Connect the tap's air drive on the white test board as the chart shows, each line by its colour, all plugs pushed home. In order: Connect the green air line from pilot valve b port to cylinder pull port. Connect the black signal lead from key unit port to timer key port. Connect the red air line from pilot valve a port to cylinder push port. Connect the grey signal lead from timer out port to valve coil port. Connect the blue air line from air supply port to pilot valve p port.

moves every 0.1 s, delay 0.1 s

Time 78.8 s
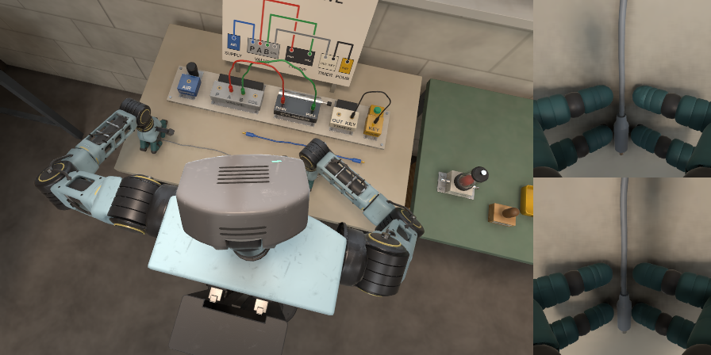C574 R533788332500600500523500597013t519486609i519515609m481515609r481486609e584724276 L402788364500600500476500403012t519514609i519486609m481485609r481515609e378700300

Rt500505500i500495500m500495500r500505500 Lt500495500i500505500m500505500r500495500
Rt500505501i500496501m500501501r500499501 Lt500496501i500504501m500499501r500501501
Rt500505500i500495500 L501502498t500496500i500505500
Rt500505500i500495500 Lt500495500i500505500
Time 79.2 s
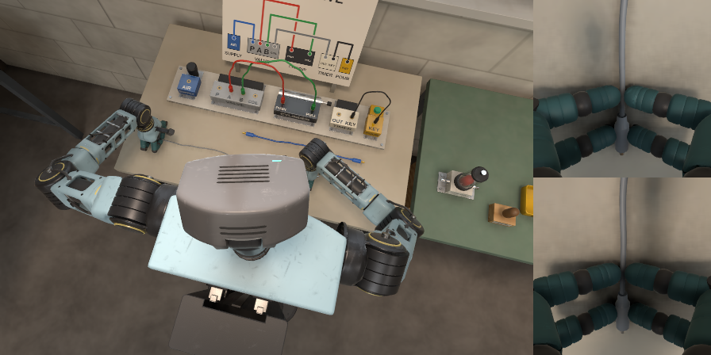C574 R533788332500600500523500597001t519492609i519509609m481512609r481488609e584724276 L402788364500600500476500403001t519508609i519491609m481488609r481512609e378700300

Rt500505500i500495500 Lt500495500i500505500
Rt500501500i500499500m500499500r500501500 Lt500499500i500501500m500500501r500500501
Rt500502498i500497497m500496498r500504498 Lt500499498i500503498m500504498r500497498
Rt500503497i500495496m500495497r500505497 L501502499t500497497i500505496m500506497r500495497
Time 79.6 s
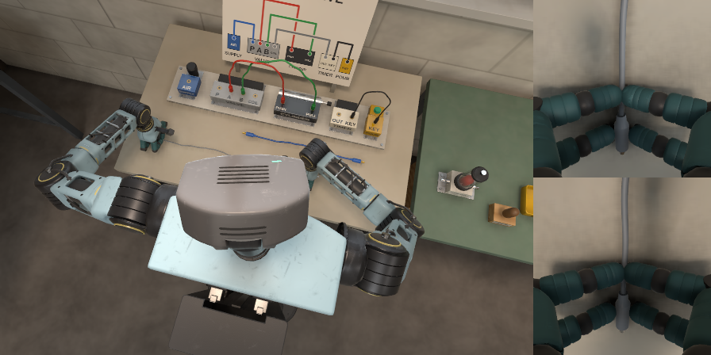C574 R533788332500600500523500597000t519494610i519509610m481513609r481487609e584724276 L402788364500600500476500403000t519507609i519492610m481487609r481513609e378700300

R500499499i500495497 L501498499t500497498i500505497
R500494499r500504498 L501494498m500504498
R500490499 L501490498
R501486499 L501486498
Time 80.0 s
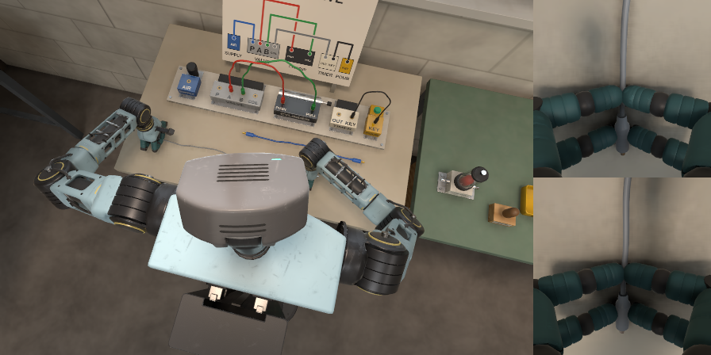C574 R533788332500600500523500597000t519494609i519508609m481512608r481489608e584724276 L402788364500600500476500403000t519507609i519493609m481489608r481512608e378700299

R501484498 L500483499
R501483499 L500482499
R501487499 L500486499
hold
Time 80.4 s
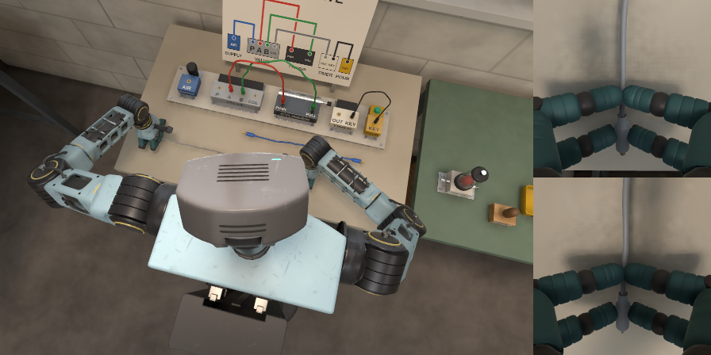C574 R533783332500600500523500597000t519494609i519508609m481512608r481489608e585723276 L402783364500600500476500403000t519507609i519493609m481489608r481512608e376696299

hold
R501499499
hold
hold
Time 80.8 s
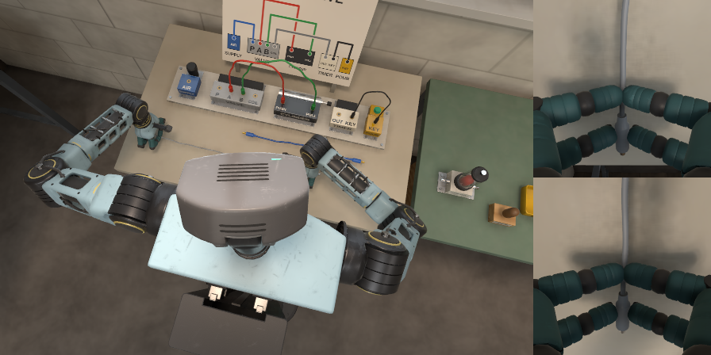C574 R533781332500600500523500597000t519494609i519508609m481512608r481489608e585723277 L402781364500600500476500403000t519507609i519493609m481489608r481512608e375695299

hold
hold
R501500500
hold
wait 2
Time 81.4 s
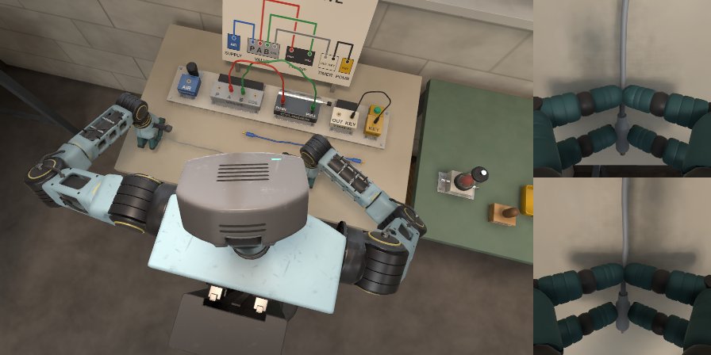C574 R533782332500600500523500597000t519494609i519508609m481512608r481489608e585723277 L402781364500600500476500403000t519507609i519493609m481489608r481512608e375695299

hold
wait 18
R501492500501501502500i500494496m500495497r500505497 L503491499501499498500t500496497i500505496m500504497r500495497
R502484501502502505500t500504497i500493496m500494497r500506497 L506484500501498495500i500506496m500506497r500494497
R503476504503503509500e514492495 L513477502501496491500t500495497
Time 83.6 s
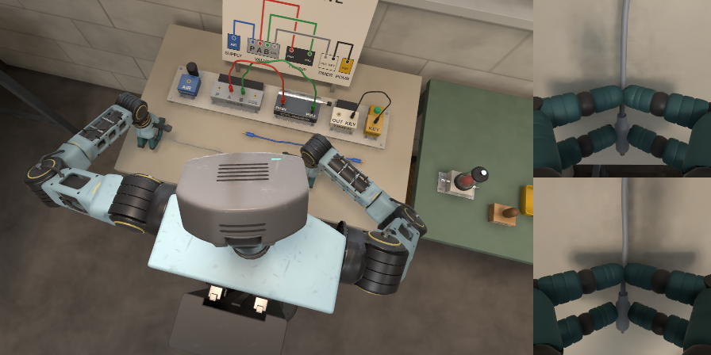C574 R533780332499600500524500597000t519494609i519508609m481512608r481489608e586723277 L402780364501600500476501403000t519507609i519493609m481489608r481512608e375695299

R503474507505504514500 L519474504501494487500
R505474511506506517500i500493495r500506496 L527473506501493484500m500506496
R506474515507507520500m500494496 L534475507502492481500i500507496r500494496
R508476517508508522500 L539477509502491480500
